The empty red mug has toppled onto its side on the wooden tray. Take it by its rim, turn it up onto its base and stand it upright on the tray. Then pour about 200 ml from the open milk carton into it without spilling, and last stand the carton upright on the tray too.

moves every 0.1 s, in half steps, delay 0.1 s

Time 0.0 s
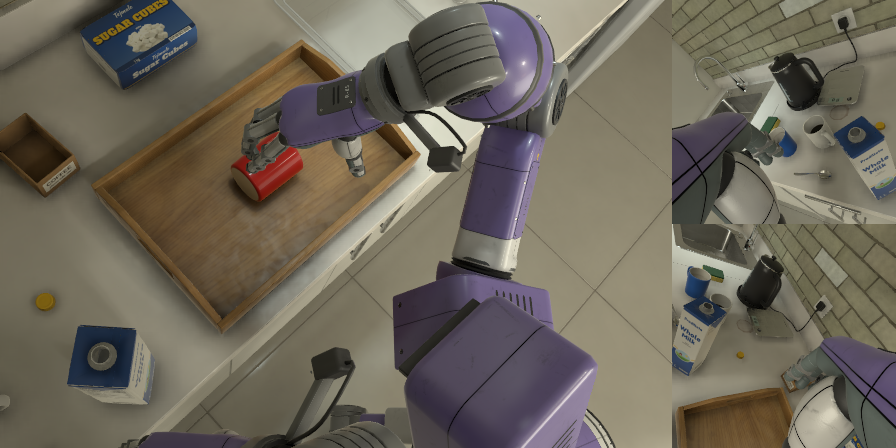C567 R518652327500600500400500500096t515488623i521606624m504606625r487607622e587654358 L493650250500600500600500500096t515512623i521394624m504394625r487393622e520641185

hold
Re510494494
Re528482484
Re543472474
Re549468468
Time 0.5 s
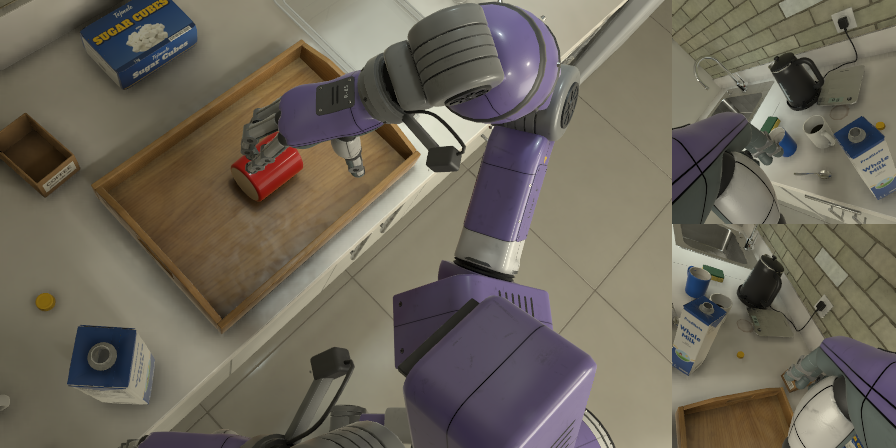C567 R518652327500600500400500500096t515488623i521606624m504606625r487607622e592651355 L493650250500600500600500500096t515512623i521394624m504394625r487393622e520641185

Re547468462
Re546466458
Re543464452
Re538466455
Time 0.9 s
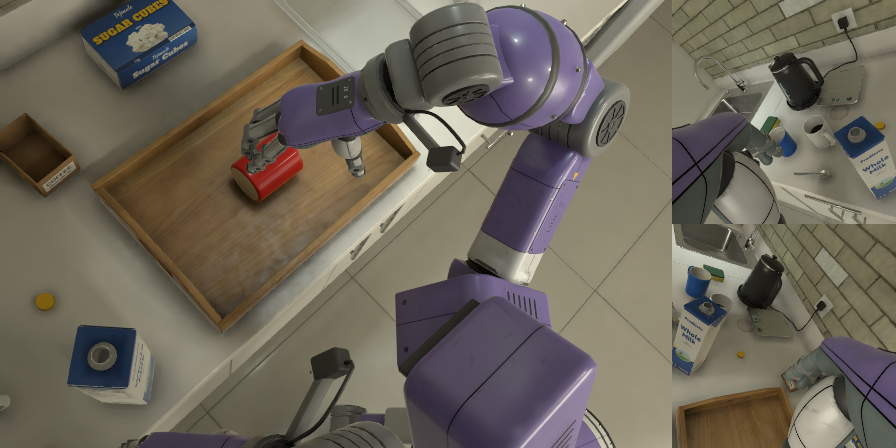C567 R518652327500600500400500500096t515488623i521606624m504606625r487607622e601643347 L493650250500600500600500500096t515512623i521394624m504394625r487393622e520641185

hold
hold
hold
hold
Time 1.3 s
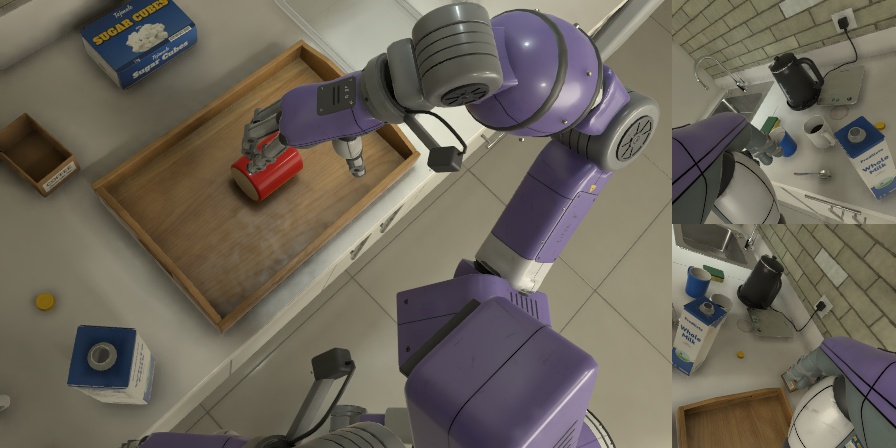C567 R518652327500600500400500500096t515488623i521606624m504606625r487607622e604641344 L493650250500600500600500500096t515512623i521394624m504394625r487393622e520641185

hold
R501504504t500501500i500499500r500497500
R501508510t500509502i500495501m500497500r500495500e496514514
R501514520t500502501i500499501m500498500r500498500e491528529
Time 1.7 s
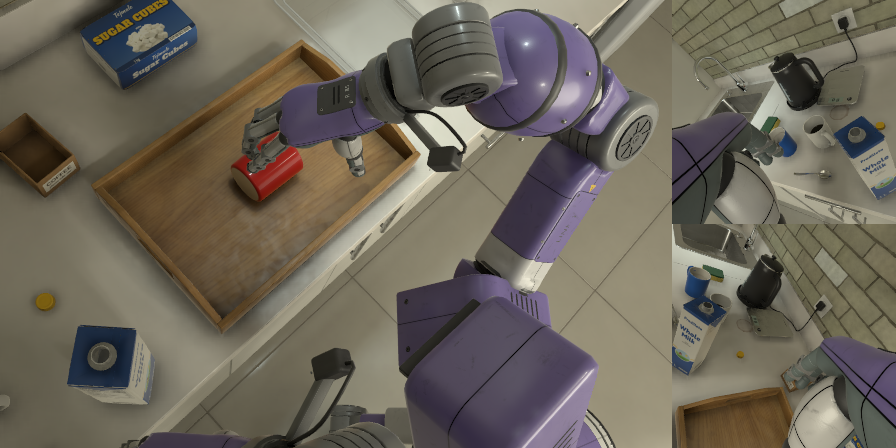C567 R518652328500600500400500500096t515490624i521604625m504606625r488604622e604642345 L493650250500600500600500500096t515512623i521394624m504394625r487393622e520641185

R502520530496502501500t500505501i500495501m500495500r500495500e488542542
R505528540489508502500i500496500m500495500r500496500e490558550
R506536547483514502500t500506500i500493500m500495500r500495500e492570555
R506540556479516503500m500495500r500496500
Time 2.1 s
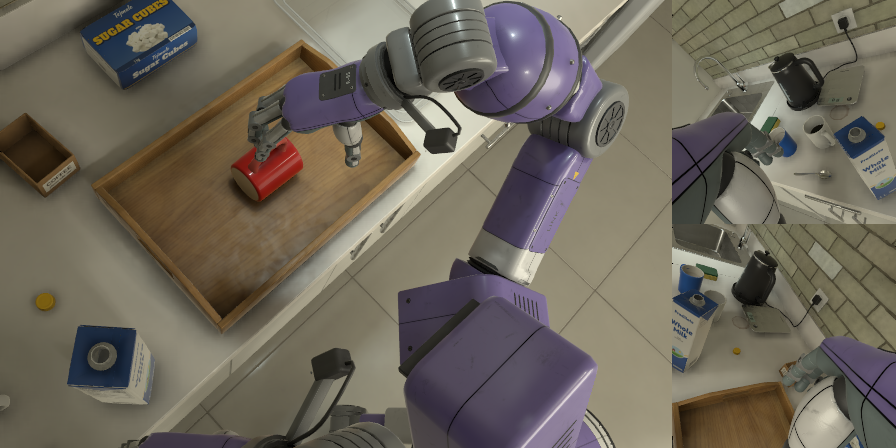C567 R519658335499600493400499505088t515496625i521597625m504600625r488599622e602654355 L493650250500600500600500500096t515512623i521394624m504394625r487393622e520641185

R505546561477516504500t500504500i500495500m500495500r500495500
R506552566479516503500t500503500m500495500r500495500
R506556569479516503500t500505500i500495500m500495500r500495500e520568520
R506558569479516503500m500495500r500496500e526558509
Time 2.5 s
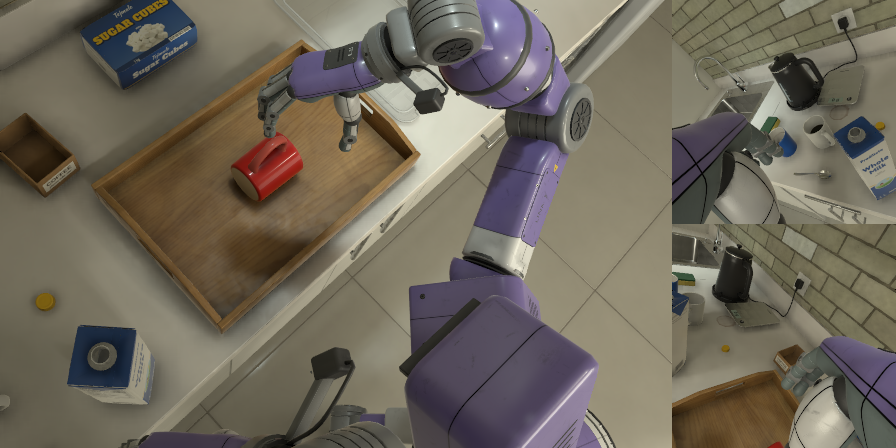C567 R520668348494597476401498517078t515501624i521592625m504594625r488593622e604670362 L493650250500600500600500500096t515512623i521394624m504394625r487393622e520641185

R507562573479516503500t500505500i500496500m500498500r500494500e534548500
R506566574479516503500t501518500i500489501m500494500e537538494
R506568574479516503500t500504500i500494500m500496500r500496500
R504570573479516503500t500502500m500495500r500496500
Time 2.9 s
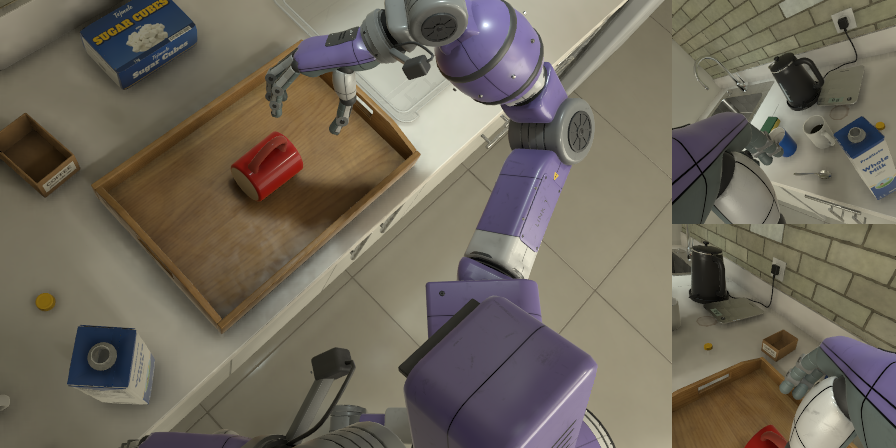C567 R521682362488592462404499528057t516513625i521583626m504588625r488587622e611679361 L493650250500600500600500500096t515512623i521394624m504394625r487393622e520641185

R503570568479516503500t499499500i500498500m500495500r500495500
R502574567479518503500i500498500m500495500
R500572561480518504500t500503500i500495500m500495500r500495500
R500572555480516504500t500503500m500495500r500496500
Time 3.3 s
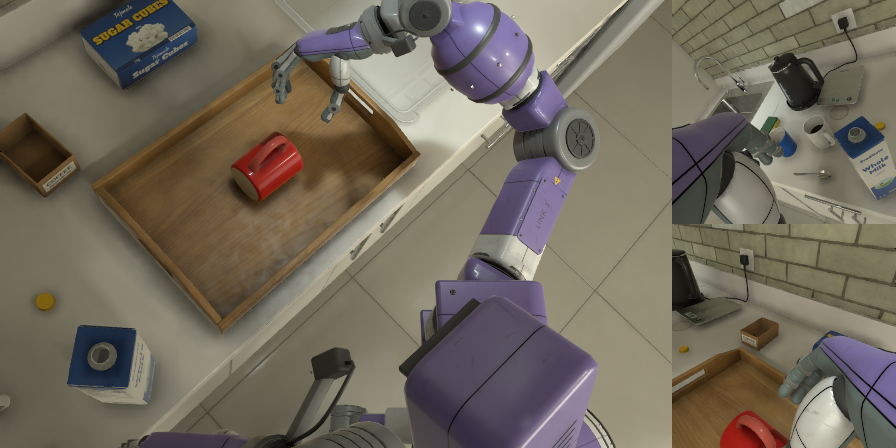C567 R521696375480584449408502539055t515512625i521581625m504583625r488582622e615684360 L493650250500600500600500500096t515512623i521394624m504394625r487393622e520641185

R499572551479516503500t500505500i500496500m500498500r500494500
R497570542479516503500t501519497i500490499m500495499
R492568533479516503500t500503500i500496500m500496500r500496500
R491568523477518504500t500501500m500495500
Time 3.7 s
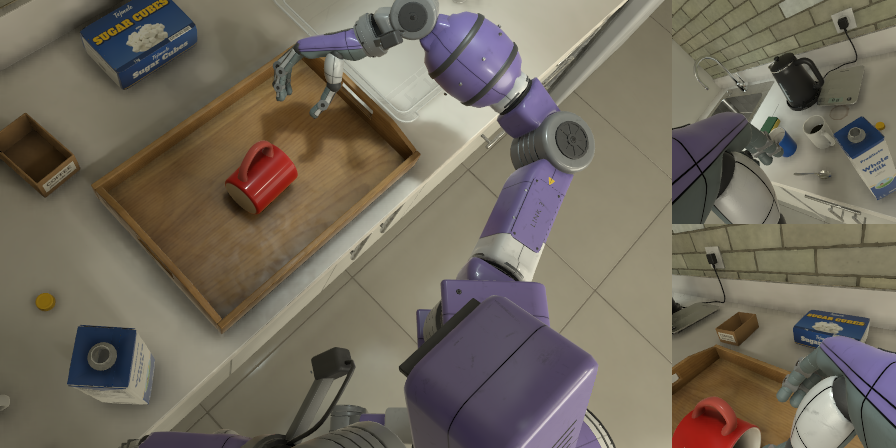C567 R520710384472574439413507549036t516524623i521572625m504578625r488576622e615689361 L493650250500600500600500500096t515512623i521394624m504394625r487393622e520641185

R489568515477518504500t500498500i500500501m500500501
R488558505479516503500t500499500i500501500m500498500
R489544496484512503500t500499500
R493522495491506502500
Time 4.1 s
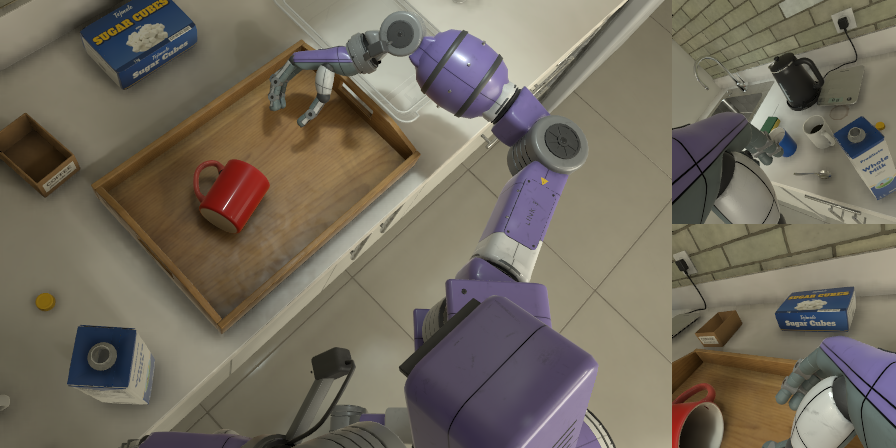C567 R517722385463564432418513556039t515520624i521574625m504575625r488575622e615693360 L493650250500600500600500500096t515512623i521394624m504394625r487393622e520641185

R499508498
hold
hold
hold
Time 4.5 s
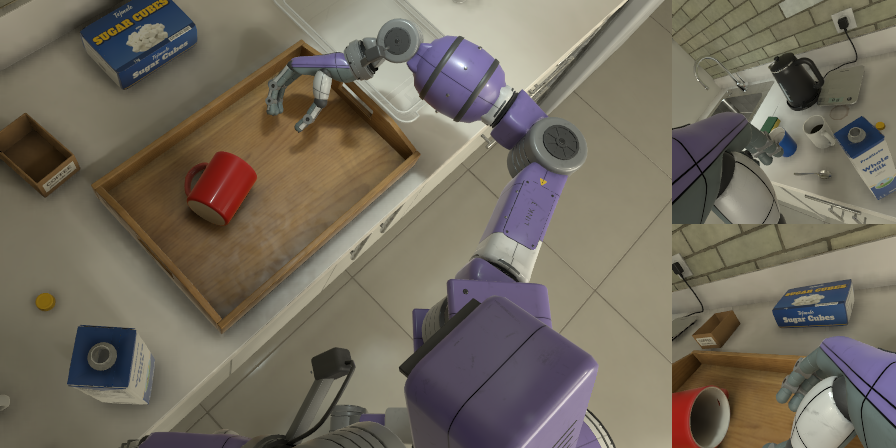C567 R517723385462563432419513557040t515519624i521574625m504575625r488575622e615693360 L493650250500600500600500500096t515512623i521394624m504394625r487393622e520641185

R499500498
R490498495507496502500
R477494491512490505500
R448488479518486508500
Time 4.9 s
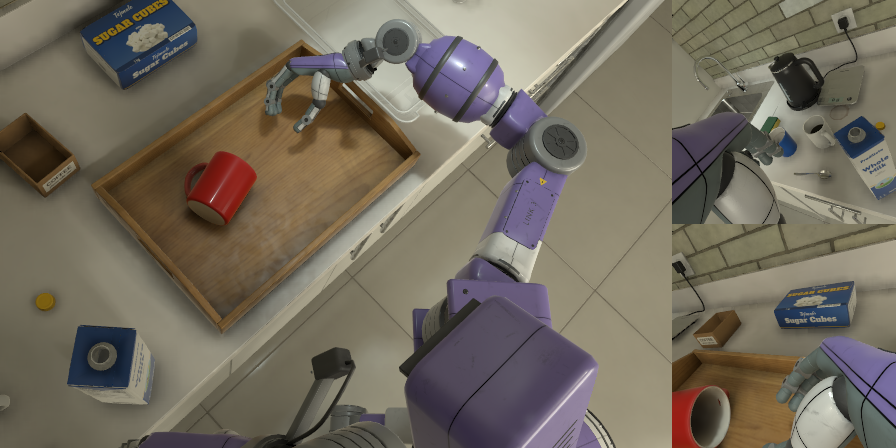C567 R515722384464565433417509555040t515519624i521574625m504575625r488575622e614694361 L493650250500600500600500500096t515512623i521394624m504394625r487393622e520641185

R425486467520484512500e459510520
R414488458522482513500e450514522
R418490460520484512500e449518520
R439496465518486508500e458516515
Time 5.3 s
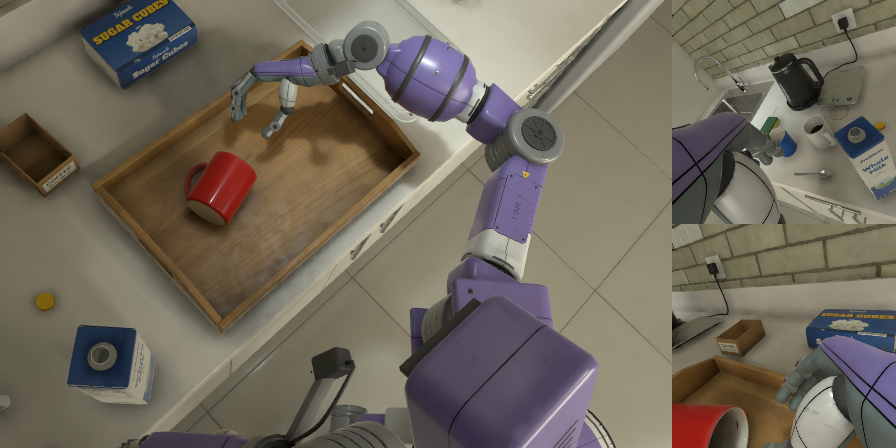C567 R499720377466572439411495544040t515519624i521574625m504575625r488575622e604696365 L493650250500600500600500500096t515512623i521394624m504394625r487393622e520641185

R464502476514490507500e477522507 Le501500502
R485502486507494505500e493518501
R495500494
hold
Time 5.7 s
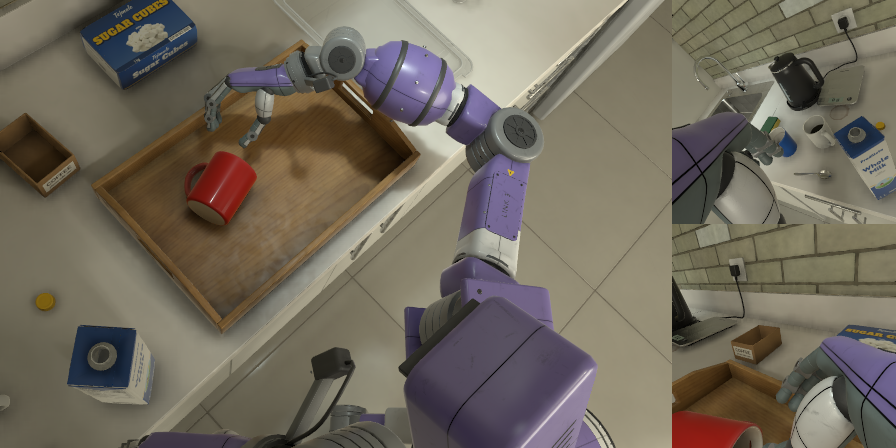C567 R494720374467574442409490539040t515519624i521574625m504575625r488575622e601699366 L493650250500600500600500500096t515512623i521394624m504394625r487393622e521641185

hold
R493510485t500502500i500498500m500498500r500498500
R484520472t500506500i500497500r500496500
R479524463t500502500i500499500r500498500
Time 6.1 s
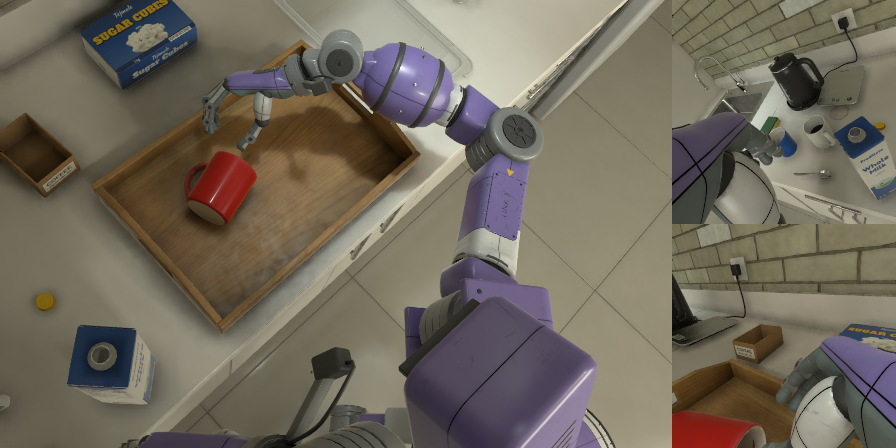C567 R492722371467574442409490539037t515521624i521573625m504573625r488574622e601699367 L493650250500600500600500500096t515512623i521394624m504394625r487393622e521641185

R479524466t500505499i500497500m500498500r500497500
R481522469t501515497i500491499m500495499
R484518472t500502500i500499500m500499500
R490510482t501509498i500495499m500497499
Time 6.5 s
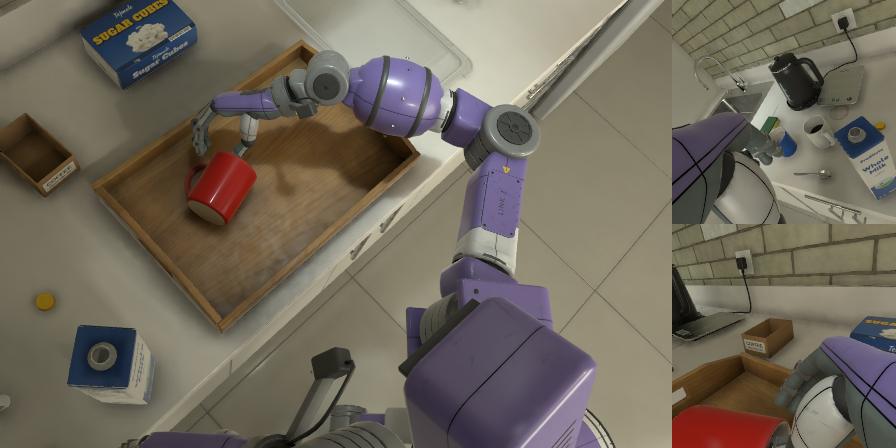C567 R488727364467574442409490540021t516532623i521567625m504570625r488571622e599698367 L493650250500600500600500500096t515512623i521394624m504394625r487393622e521641185

Rt499492502i500504501m500501501
Rt500492502
Rt499496502i500500501m500499501r500497500
Rt500504500i500495500m500495500r500495500
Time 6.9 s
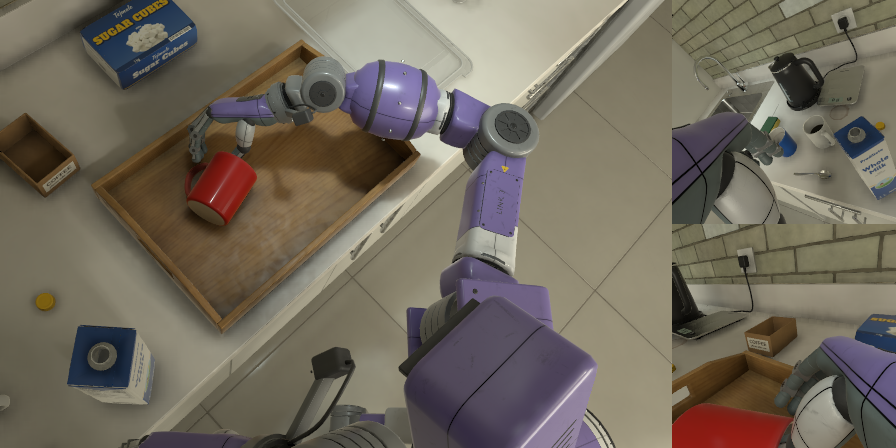C567 R488727364467574442409490539031t515524625i521570626m504570626r488570622e599698367 L493650250500600500600500500096t515512623i521394624m504394625r487393622e520641185

Ri500494500r500495500
Rt501506500i500494500m500494500r500495500
Rt501504500i500494500m500495500r500495500
Rt500504500i500494500m500495500r500495500
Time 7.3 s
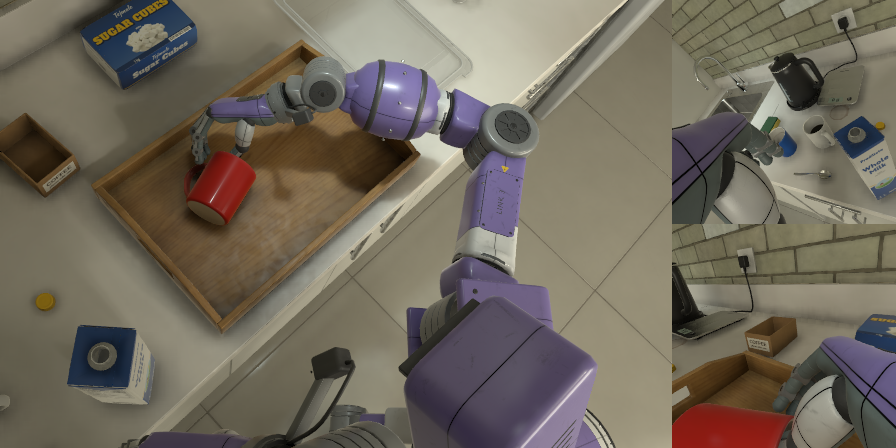C567 R488727364467574442409490539016t515531625i521562626m504563626r488564622e599698367 L493650250500600500600500500096t515512623i521394624m504394625r487393622e520641185

Rt500505500i500494500m500495500r500495500
Ri500494500m500495500r500495500
Rt500505500i500494500m500495500r500495500
Rt501505500i500499500m500499500r500495500
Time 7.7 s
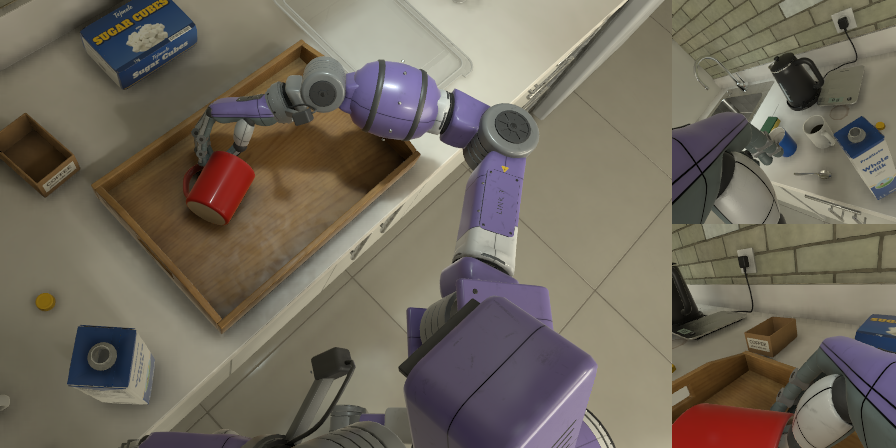C567 R488727364466574442409490540007t514536625i521556626m504558626r488557622e599698367 L493650250500600500600500500096t515512623i521394624m504394625r487393622e521641185

Rt501506499i500500499r500495500
Rt501506500r500495500
Rt501507498i500493498m500496499r500495500
Rt503521491i499484494m500492496
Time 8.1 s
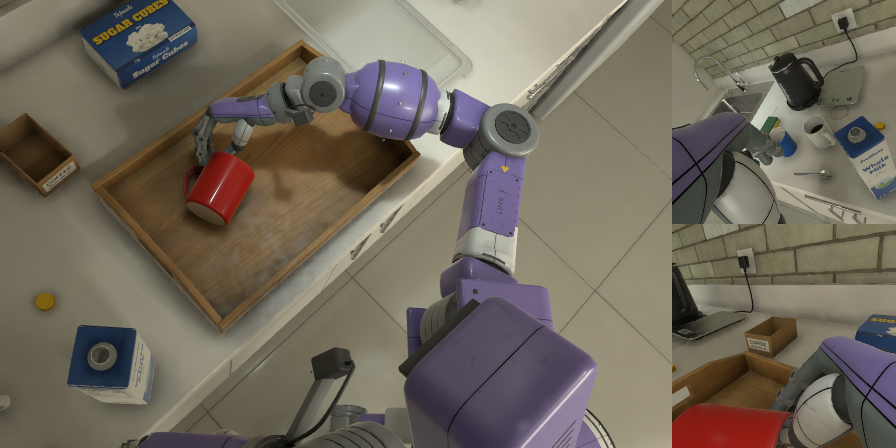C567 R488727364466574442409490540002t514540625i521557626m504559626r488552622e599698367 L493650250500600500600500500096t515512623i521394624m504394625r487393622e521641185

Rt505533482i498476490m500488494
Rt505533481i498477489
Rt504525487i498482492m501492496
Rt504523488
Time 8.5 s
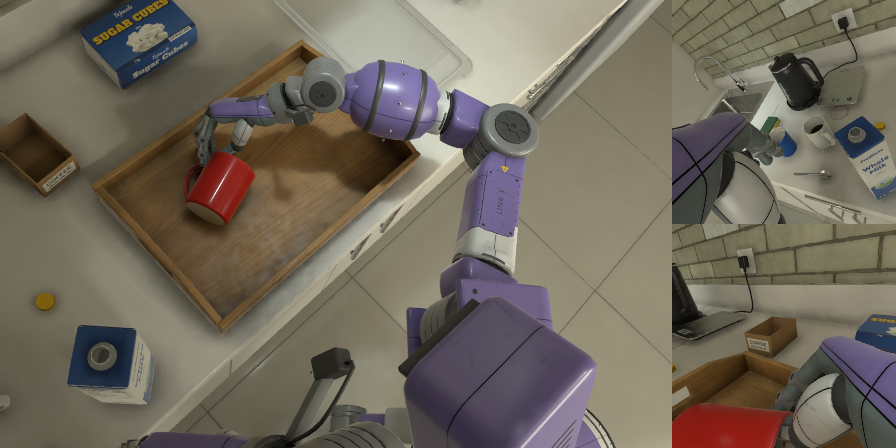C567 R488727364466574442409489540000t514543623i520555626m504557625r488550622e599698367 L493650250500600500600500500096t515512623i521394624m504394625r487393622e521641185

Rt504525487i499480491m501491496
Rt505529484i500478490
Rt506532482i499477489m500490495
R500500500502500499500t504526487i498481492m500492497
R496494495507498496500t504524489i499482492
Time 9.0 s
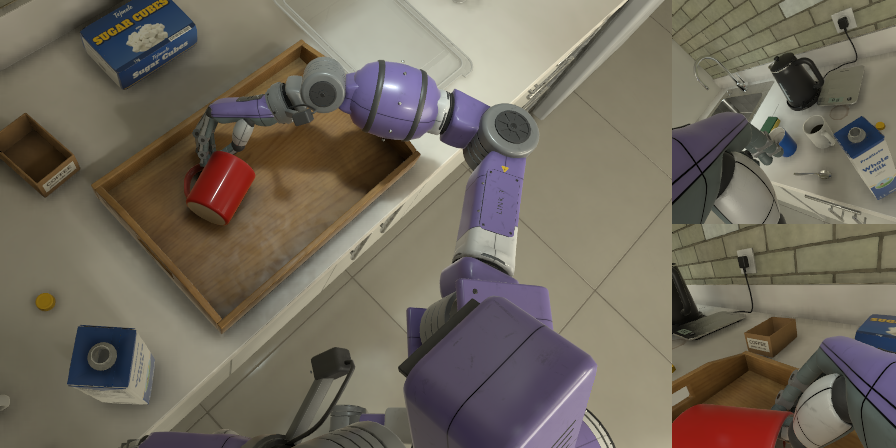C567 R488727364466574442409490540000t515542623i522555626m504556625r488550622e599698367 L493650250500600500600500500096t515512623i521394624m504394625r487393622e520641185

R492488491515494493500
R487482485523490490500t503528486i494481491m501491496
R486480480529488488500t502532482i490481490m501490494
R483480477532488485500t503535480i492478489m501489494
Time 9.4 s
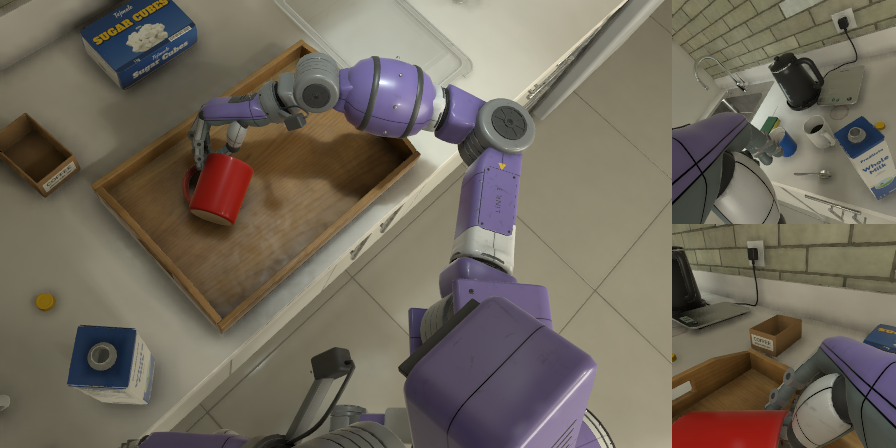C567 R486725361475584452406490533000t516542623i523554626m504556626r488550622e595695368 L493650250500600500600500500096t515512623i521394624m504394625r487393622e521641185

R484480475534488487500i496476488
R482478473535488489500
R484480472535488489500t505533481i498475487
R485482470535488489500
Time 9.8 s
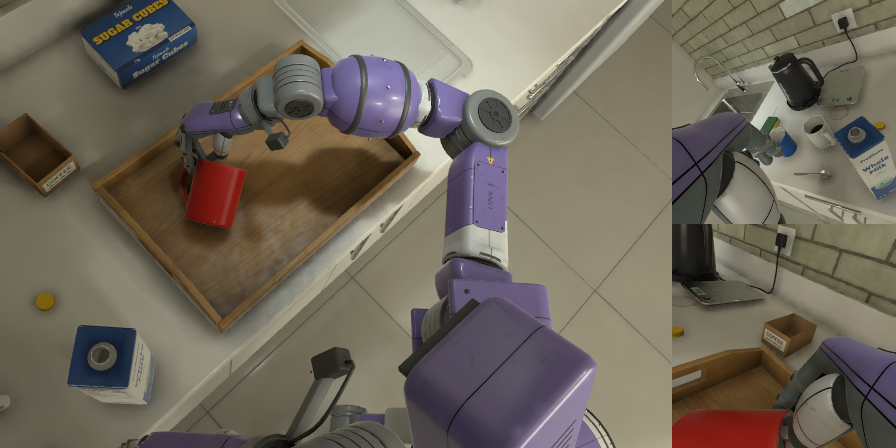C567 R483721357486595473403492523000t515543623i521554626m504556625r488550622e586693370 L493650250500600500600500500096t515512623i521394624m504394625r487393622e521641185

R487484466535486489500
R487486466535488491500
R487488464535488491500
R489490462534488494500
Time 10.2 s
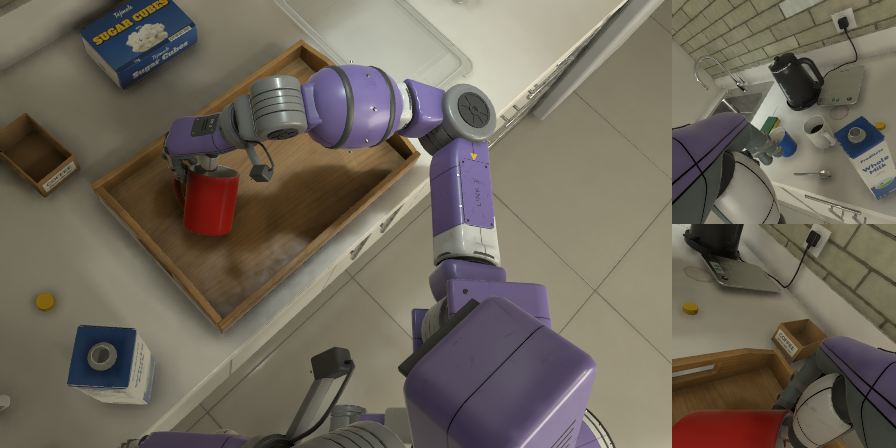C567 R480719351495600497401495512000t515543623i521554626m504556625r488549622e576692370 L493650250500600500600500500096t515512623i521394624m504394625r487393622e521641185

R492492462534488494500
R494494463536488493500
R493496461536488493500
R494500463534488494500
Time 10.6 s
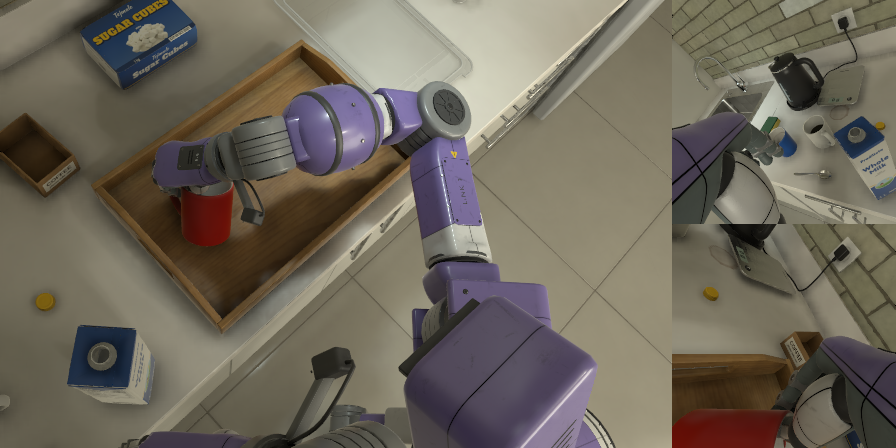C567 R478717344498597522400497503000t515543623i521554626m504556625r488549622e566692369 L493650250500600500600500500096t515512623i521394624m504394625r487393622e521641185

R497502460536486496500e454496492
R500504463534488497500e457492490 Le500498500
R502504462536488498500
R502504462536488498500
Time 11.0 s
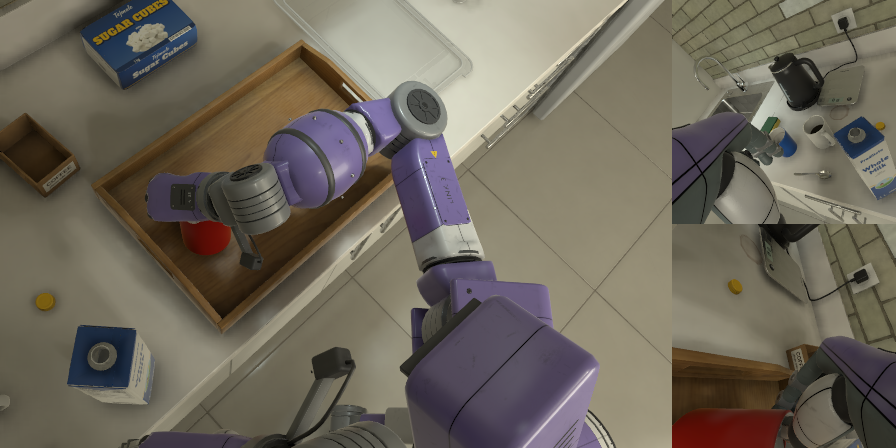C567 R478718338497589546400500493000t515543623i521554626m504556625r488549622e557691367 L493650250500600500600500500096t515512623i521394624m504394625r487393622e520641185

R503506463536488498500
R505506466534488500500
R507508471531488500500t504533481
R505508478526492499500
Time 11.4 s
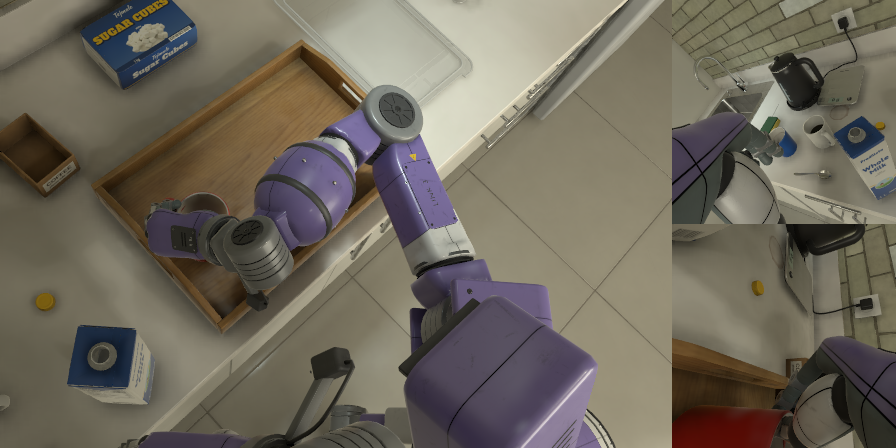C567 R479719331492574566401503485000t515543623i521555626m504556625r488549621e548691365 L493650250500600500600500500096t515512623i521394624m504394625r487393622e521641185

R503506482518494500500
R502504490510496499500
R502504496
hold
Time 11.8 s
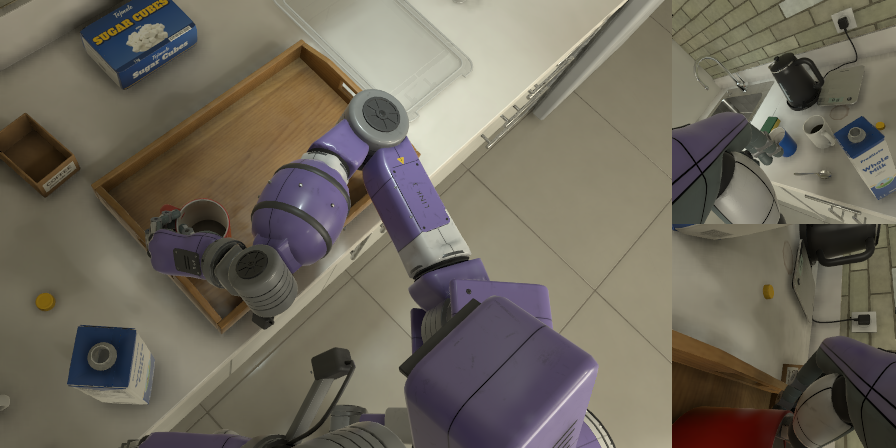C567 R479719329490568572402504482000t515543623i521554626m504556625r488549622e545692363 L493650250500600500600500500096t515512623i521394624m504394625r487393622e521641185

hold
hold
R503502503497500503500
R505502506492500507500
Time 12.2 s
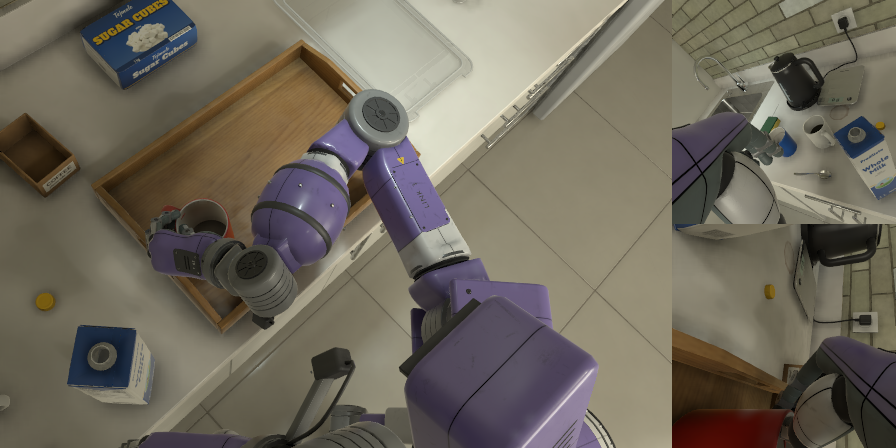C567 R479719329490569572402504482000t514543623i521554626m504556625r488550622e546692364 L493650250500600500600500500096t515512623i521394624m504394625r487393622e521641185

R508502509488500508500t504532482r500499499
R507504508488500508500
R499500498502500499500
hold
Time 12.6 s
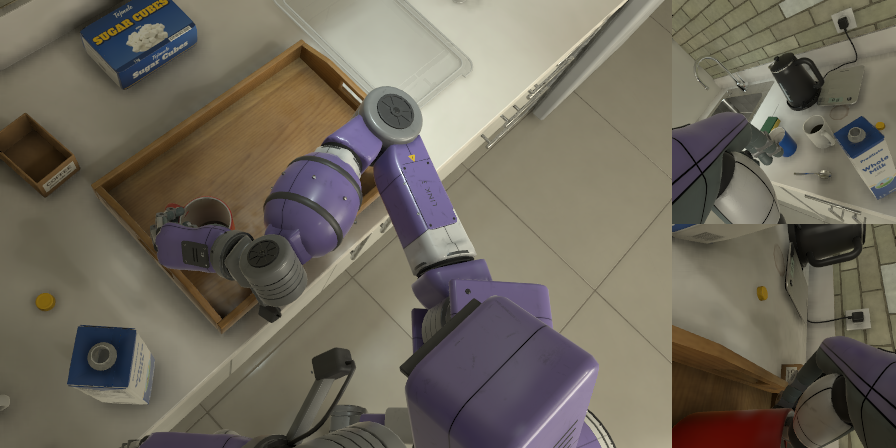C567 R480719330487572569402499482000t514543623i521554626m504556625r487550621e549692365 L493650250500600500600500500096t515512623i521394624m504394625r487393622e520641185

R495500497
hold
R500498500
hold
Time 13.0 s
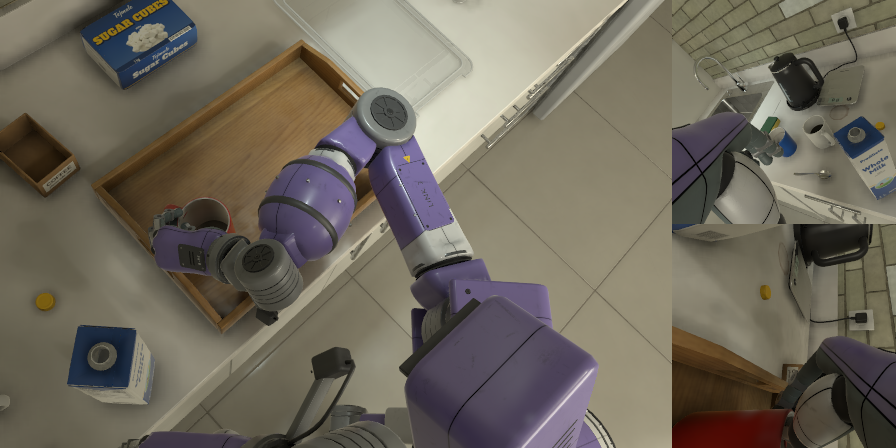C567 R480719330488571570402501482000t514543623i521554626m504556625r487550621e548692365 L493650250500600500600500500096t515512623i521394624m504394625r487393622e521641185

R500500500t504526487i499480490m501491495r500499500
Rt501510496i500492497m500496498
Rt500499500i500501500m500501500r500501500
Rt500499500i500501500m500501500r500502500
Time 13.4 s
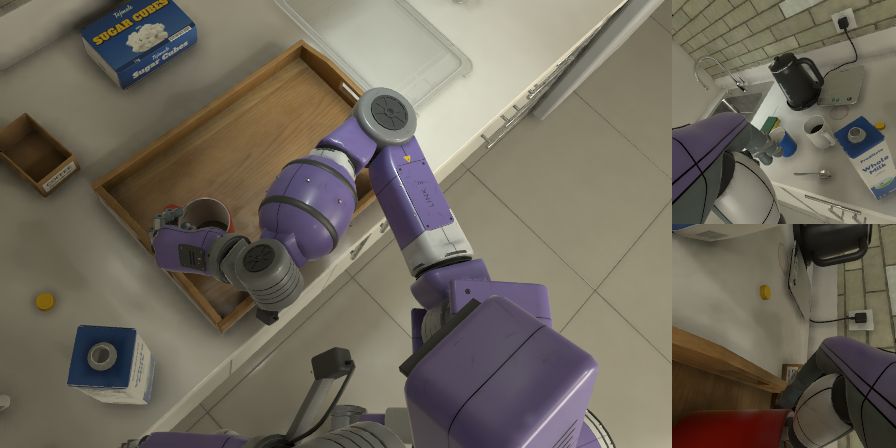C567 R480719330488571570402501482000t514541623i521555626m504557626r487549621e548692365 L493650250500600500600500500096t515512623i521394624m504394625r487393622e521641185

Rt500499500i499502500m500502500r500503500
Rt500499500i500502500m500502500r500503500
Rt500496500i500506500m500505500r500507500
Rt501489500i500509500m500508500r500510500
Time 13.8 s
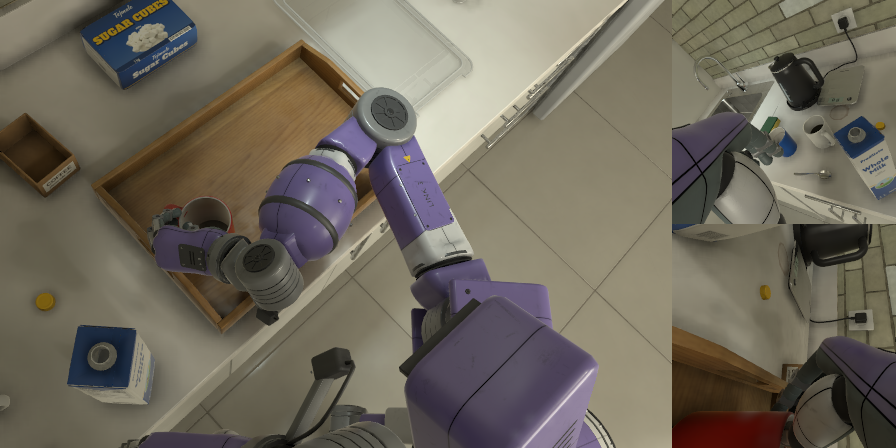C567 R480719330488571570402501482006t513538624i521558626m504560626r487553621e548692365 L493650250500600500600500500096t515512623i521394624m504394625r487393622e521641185

Rt502488500m500505500r500509500
Rt502489500r500509500
Rt501495500
Rt500500501i501500500
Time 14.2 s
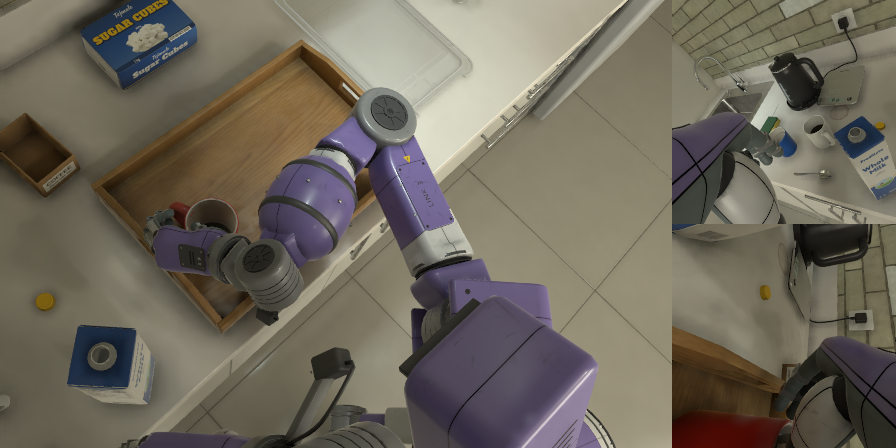C567 R480719330488571570402501482025t515525624i520565626m504565626r487565621e548692365 L493650250500600500600500500096t515512623i521394624m504394625r487393622e521641185

R500498500t500503501
R499480498t500503500
R500458497
R500450497492500499500
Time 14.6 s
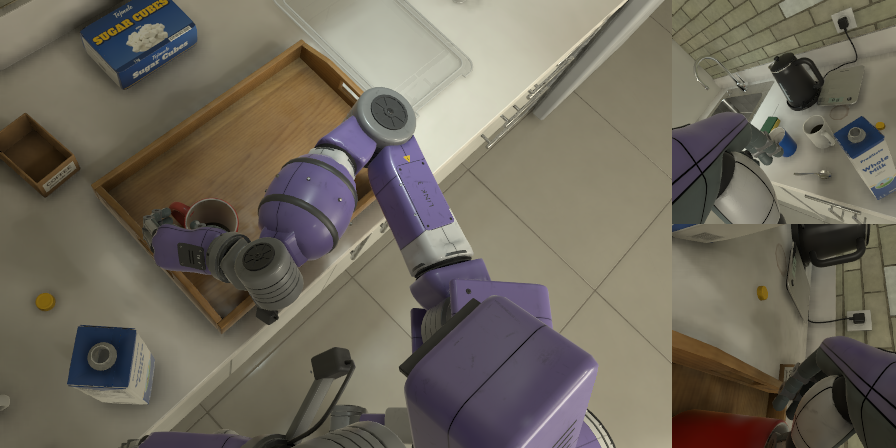C567 R480715330488571570402501482022t515528624i521565626m504565626r487566621e547691364 L493650250500600500600500500096t515512623i521394624m504394625r487393622e521641185

R500454497480502498500t500498500i500502500m500502500r500502501
R496464498472502495500
R495476497468502493500
R492480494466502495500t500496500i500504499m500504499r500504500
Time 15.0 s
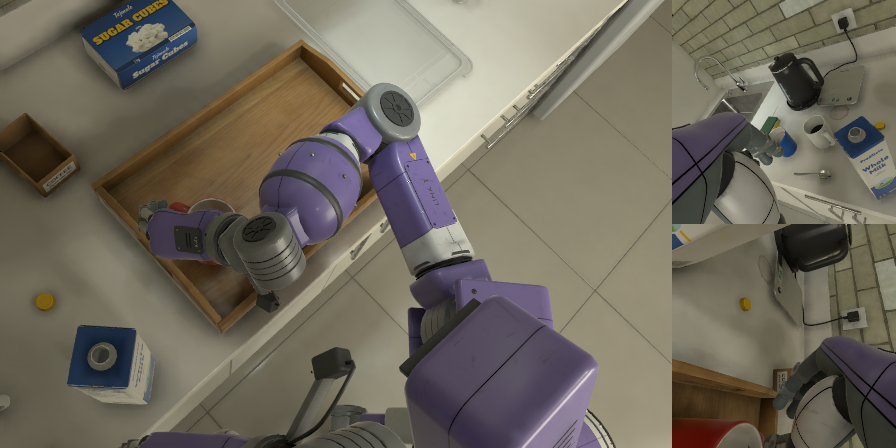C567 R479708329491582557401501483025t515527624i521567626m504567626r487568622e549688365 L493650250500600500600500500096t515512623i521394624m504394625r487393622e521641185

R489482491465504496500t500498500i500501499m500502499r500501500
R488482489465504496500t500495500i500505500m500506500r500505500
R485484486466502495500t500498500i500502500m500502500r500502500
R486486483468502496500t500494500i500506500m500506500r500506500
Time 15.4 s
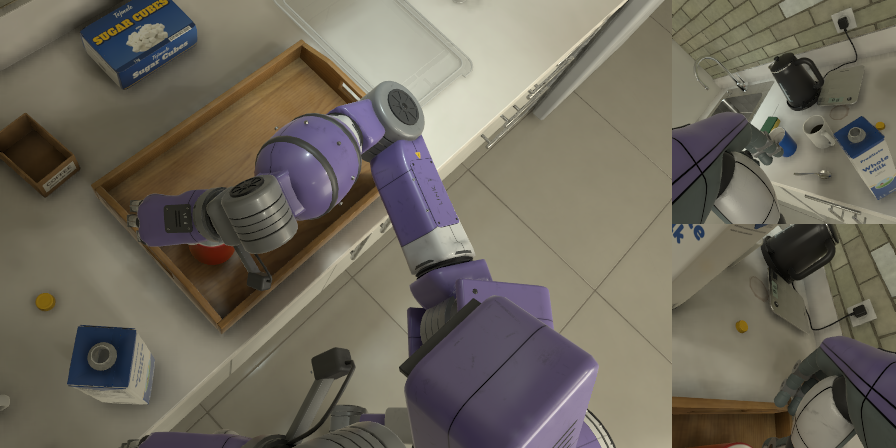C567 R477705325495594535401500485034t515523624i521571625m504572625r487572622e549688365 L493650250500600500600500500096t515512623i521394624m504394625r487393622e521641185

R484488482466502495500t500498500i500502500m500501500r500502500
R484488482466504495500t500493500i500507500m500506500r500506500
R482488482466504495500t500498500i500502500m500502500r500502500
R482490479466502495500t500493500i500507500m500507500r500507500
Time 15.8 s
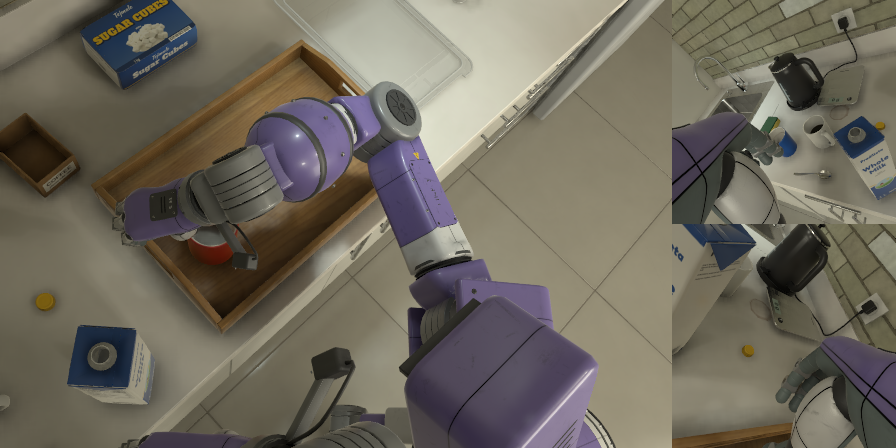C567 R474702321499599511401500488044t515517624i521577625m504576625r487577622e548688364 L493650250500600500600500500096t515512623i521394624m504394625r487393622e521641185

R480492477468502496500t500498500i500501500m500501500r500502500e497496497
R482492476468502496500t500493500i500506500m500506500r500506500
R482492476466502495500t500499500i500501500m500501500r500501500
R482496476465504496500t500493500i500507500m500507500r500506500
